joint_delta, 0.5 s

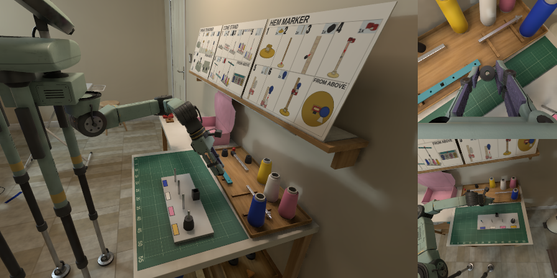R joints -31 90 78 121 113 82 -55, 705 -264 106, 48 -28 -83, -55 -84 -3, 33. Torso joints 621. Base. Camera 442 -892 549, 29 85 -43, 95 -31 4

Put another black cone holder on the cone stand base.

R612538474573447578340467 B500500500
